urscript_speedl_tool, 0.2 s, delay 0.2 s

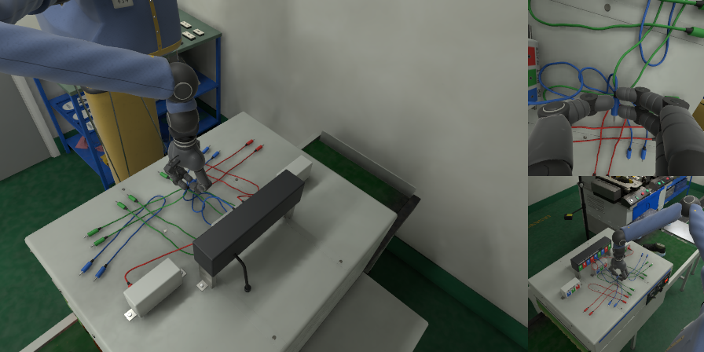R -148 834 692, 0 100 0, -85 0 53, 3, tips 0 -14 158, 15 9 160, -15 13 160. Base. Camera 887, 7 74 67, 100 -9 0

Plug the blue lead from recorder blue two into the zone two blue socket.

speedl(in_tool([-0.059, -0.058, 0.007, 0.04, -0.01, 1.66]), a=5)
rq_move(255)
set_thumb([0.000, 0.006, -0.005])
set_index([0.000, -0.005, -0.005])
set_middle([0.000, 0.000, 0.000])
set_base([0.000, 0.000, 0.00])
